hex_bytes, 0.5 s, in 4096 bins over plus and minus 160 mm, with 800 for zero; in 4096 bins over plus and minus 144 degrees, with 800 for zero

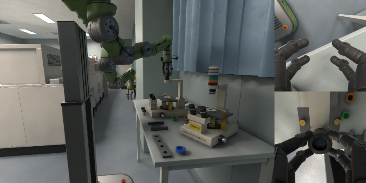R 239 65 1159, 3 100 0, 11 -1 -99, 24, tips 19 -20 146, 18 20 146, -18 19 146, -18 -20 146. L -63 312 1428, 0 100 0, 39 0 92, 42, tips 19 29 146, 18 -29 146, -18 -29 146, -18 29 147. Base. Camera 1195, 0 17 99, 100 2 0

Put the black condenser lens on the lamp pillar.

7FE7FB96E800800800ED5800800800800800800800800800800800800800800800800800800AB3800800800800800800800800800800800800800800800
